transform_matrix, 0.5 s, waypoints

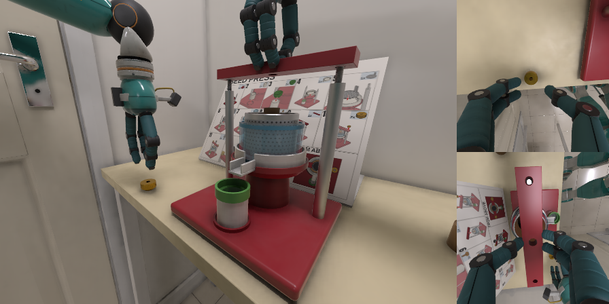R 435 155 236, -8 0 -100, -99 13 8, 26, tips 0 -22 144, 12 21 146, -12 21 146. L 356 382 70, -1 0 -100, -27 -96 1, 37, tips 0 28 145, 12 -27 146, -12 -27 146. Base. Head 34 15. Camera 170 53 174, 80 55 -26, 56 -83 0
right matrix: -0.129 -0.988 -0.079 0.435 -0.992 0.130 0.001 0.155 0.010 0.078 -0.997 0.236; gripper: 0.026; thumb: 0.000 -0.022 0.144; index: 0.012 0.021 0.146; middle: -0.012 0.021 0.146
left matrix: 0.964 -0.266 -0.013 0.356 -0.266 -0.964 -0.002 0.382 -0.012 0.005 -1.000 0.070; gripper: 0.037; thumb: 0.000 0.028 0.145; index: 0.012 -0.027 0.146; middle: -0.012 -0.027 0.146
base: 0.000 0.000 0.000
head: 0.600 0.262

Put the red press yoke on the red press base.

right matrix: -0.130 -0.988 -0.079 0.435 -0.992 0.130 0.001 0.156 0.009 0.079 -0.997 0.224; gripper: 0.012; thumb: 0.000 -0.004 0.138; index: 0.012 0.007 0.141; middle: -0.012 0.008 0.141
left thumb: 0.000 0.027 0.145; middle: -0.012 -0.026 0.146
head: 0.597 0.261
